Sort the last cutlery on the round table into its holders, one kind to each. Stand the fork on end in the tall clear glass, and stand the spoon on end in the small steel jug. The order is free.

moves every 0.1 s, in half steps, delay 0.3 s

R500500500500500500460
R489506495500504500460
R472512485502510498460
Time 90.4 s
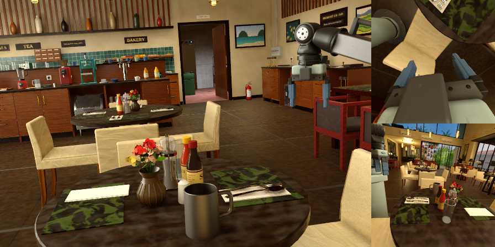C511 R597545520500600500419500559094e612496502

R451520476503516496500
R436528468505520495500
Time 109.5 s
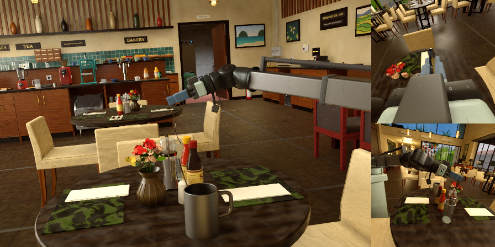C511 R482537540406532493493500600013e555522528

R500572500
R500552500
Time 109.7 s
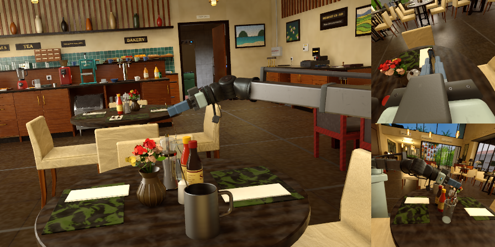C511 R482547540405532493493500600013e555531528

R500536500
R502518500
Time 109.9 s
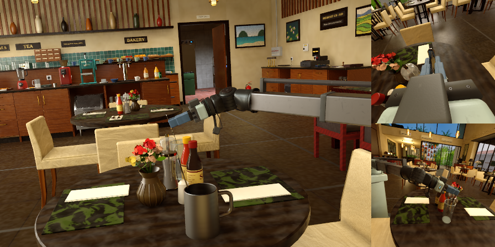C511 R482557541405532493493500600013e555540528

hold
hold
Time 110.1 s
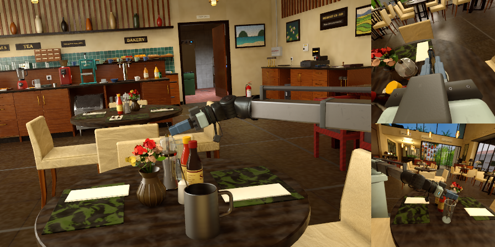C511 R482563541405532493493500600013e555545528

hold
R500504500500498498521
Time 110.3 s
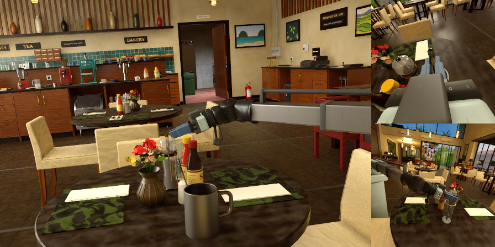C511 R482565540405532493493500600013e555547528

hold
hold
hold
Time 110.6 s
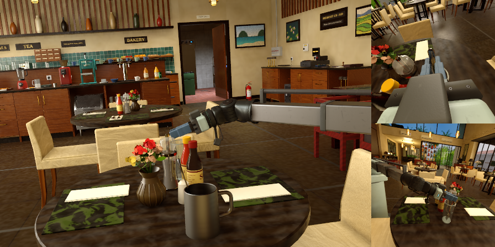C511 R482565540405532493493500600013e555547528

R500502500
hold
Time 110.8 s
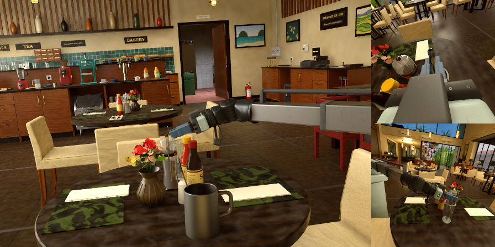C511 R482565540406532492492500600013e555547528

hold
hold
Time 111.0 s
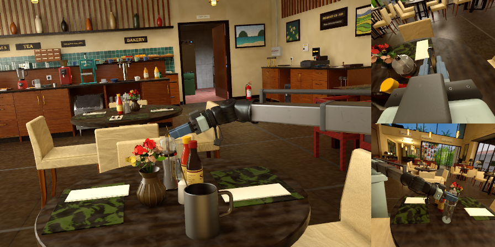C511 R482566540406532492492500600024e555547528

R504492500
R512478501
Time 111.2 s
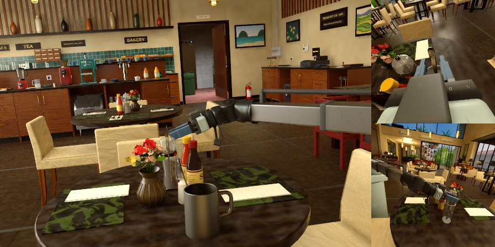C511 R482566540406532492492500600034e555547528

R522462501
R529452503
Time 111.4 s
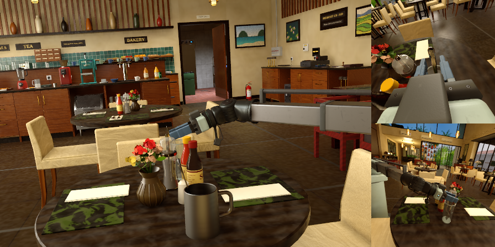C511 R482565540406532492492500600034e555547528

R531450504
R529454503
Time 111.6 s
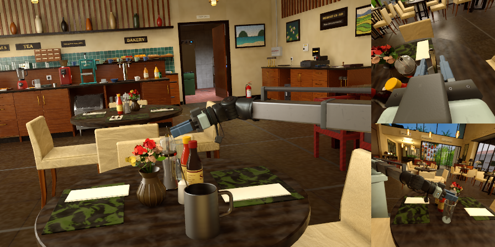C511 R484562541406532492492500600034e556545528

R520464502
hold
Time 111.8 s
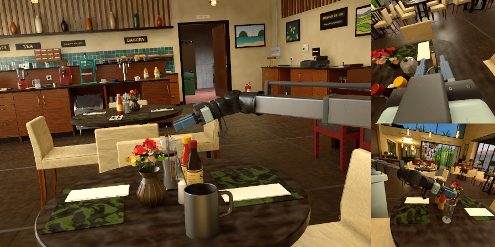C511 R487557541406533492492500600034e559540528

hold
hold
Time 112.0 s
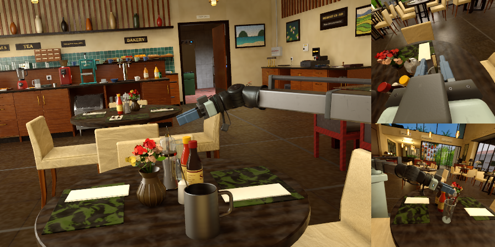C511 R490552541406532492492500600034e562536528

hold
R512478501500500500540
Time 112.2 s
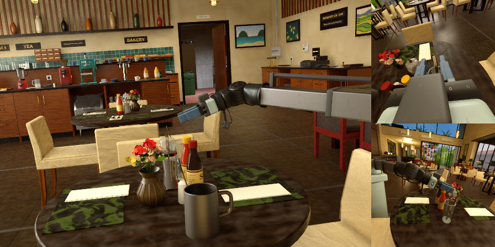C511 R491551541406533492492500600034e563534528

R526456501500500500540
R536442502500500500540
R539436503500500500540
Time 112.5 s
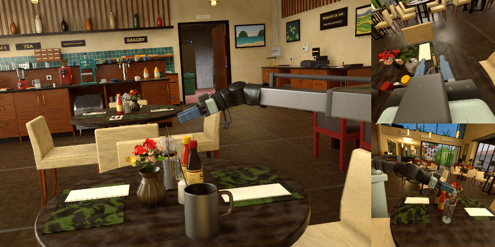C511 R491551541406532492492500600034e563534528

R535442504500500500540
R529454503500500500540
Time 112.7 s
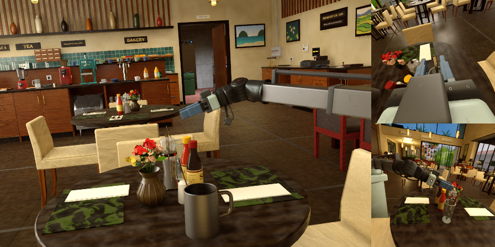C511 R493546541406532492492500600034e565530528

R512476501500500500540
R504492500
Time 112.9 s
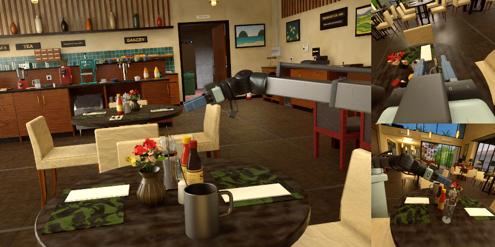C511 R497540542406533492492500600044e569524528

hold
hold
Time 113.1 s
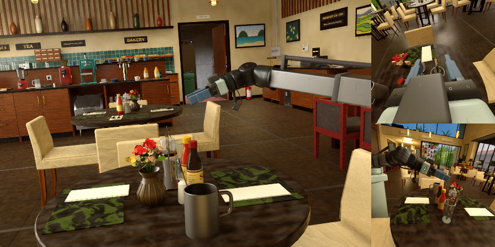C511 R501534542406533492492500600062e572519529

hold
hold
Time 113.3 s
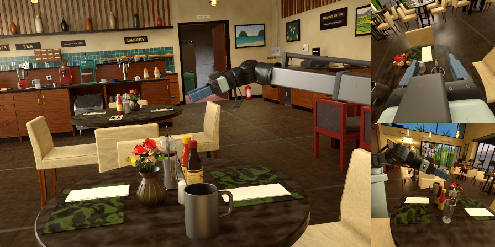C511 R501533542406533492492500600080e573518529

hold
hold
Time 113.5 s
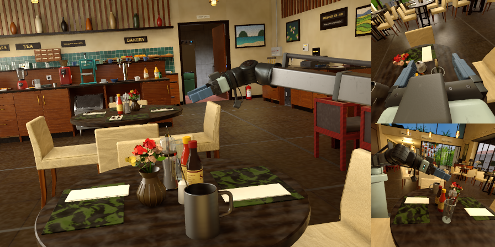C511 R501533542406533492492500600093e573518529

hold
hold
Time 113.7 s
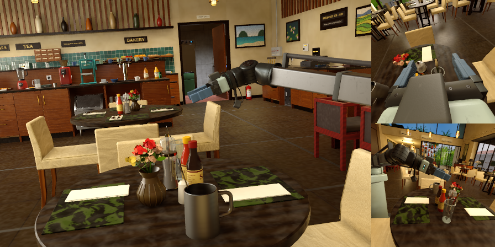C511 R501533542406533492492500600093e573518529

hold
hold
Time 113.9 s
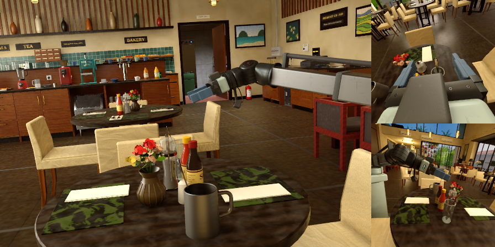C511 R501533542406533492492500600093e573518529

hold
hold
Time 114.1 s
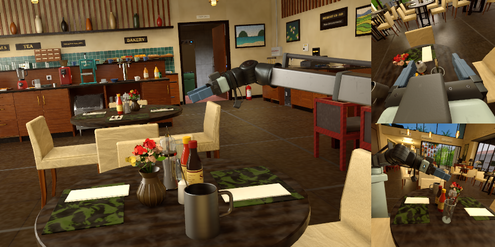C511 R501533542406533492492500600093e573518529

hold
hold
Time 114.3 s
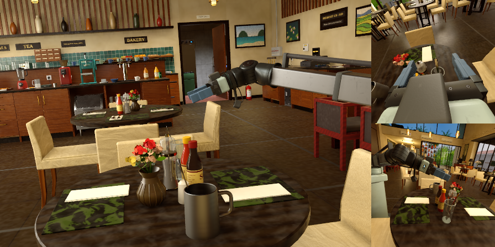C511 R501533542406533492492500600093e573518529

done
